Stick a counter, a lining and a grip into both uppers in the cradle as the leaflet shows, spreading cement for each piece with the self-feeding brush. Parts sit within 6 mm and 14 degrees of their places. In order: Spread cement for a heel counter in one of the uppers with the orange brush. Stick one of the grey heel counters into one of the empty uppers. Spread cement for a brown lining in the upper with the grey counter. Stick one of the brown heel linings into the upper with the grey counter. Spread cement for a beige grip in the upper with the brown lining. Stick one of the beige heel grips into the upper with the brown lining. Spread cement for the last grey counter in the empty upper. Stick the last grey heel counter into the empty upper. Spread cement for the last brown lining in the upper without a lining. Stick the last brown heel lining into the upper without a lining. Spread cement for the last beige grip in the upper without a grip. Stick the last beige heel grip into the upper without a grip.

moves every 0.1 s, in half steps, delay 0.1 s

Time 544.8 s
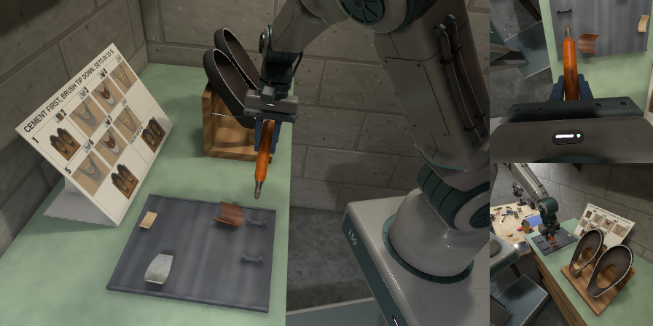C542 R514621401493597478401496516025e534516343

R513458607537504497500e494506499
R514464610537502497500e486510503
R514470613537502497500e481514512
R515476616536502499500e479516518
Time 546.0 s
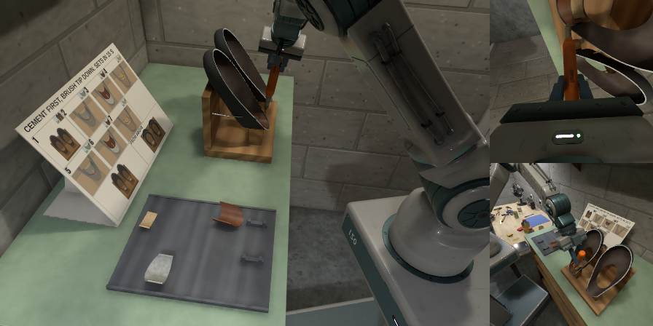C542 R524605476497582557402486516025e526525361

R515488599531502500500
R511492573523502500500
R506494546516500501500
R501498524510500499500
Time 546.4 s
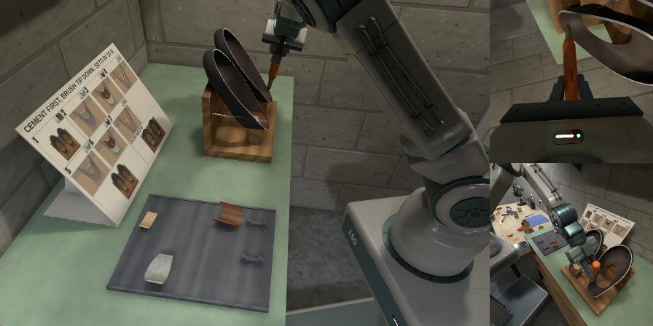C542 R526602492498572569402483514025e526527369

R501500513
hold
hold
hold
hold
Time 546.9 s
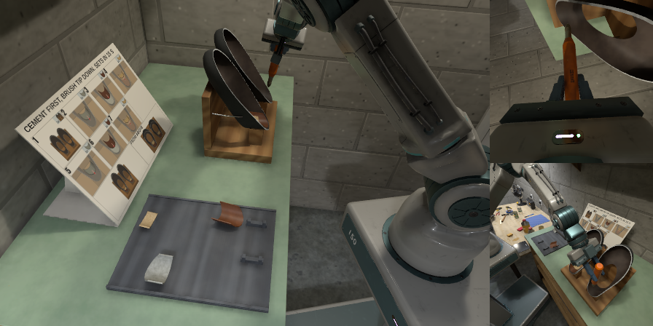C542 R526602494498570572402483514025e527527372

hold
R486518515
R472538530
R467546534500498500500
R475538529
